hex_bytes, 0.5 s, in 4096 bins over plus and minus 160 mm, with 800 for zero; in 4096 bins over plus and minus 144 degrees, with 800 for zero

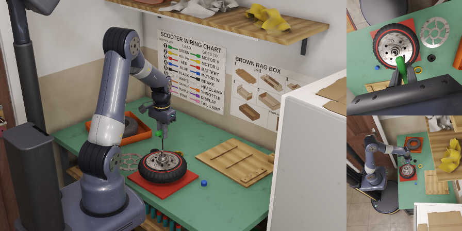R -51 876 1548, 1 100 0, -73 0 69, 15. Base. Camera 1060, 0 45 89, 100 1 0

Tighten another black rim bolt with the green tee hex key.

8057E08027FB806AC7FFF800800800
